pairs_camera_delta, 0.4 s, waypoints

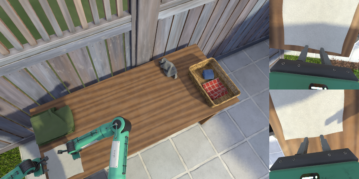R -429 474 1395, -14 49 86, -39 -83 41, 39. L -636 558 1353, 12 39 92, 40 82 -40, 39. Base. Camera 2326, 1 -43 -90

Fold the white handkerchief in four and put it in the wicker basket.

R: position x=-2 y=+22 z=+39 rotation rx=+0.0 ry=+0.0 rz=-0.1 | L: position x=-2 y=+20 z=+40 rotation rx=+0.3 ry=+0.0 rz=+0.6
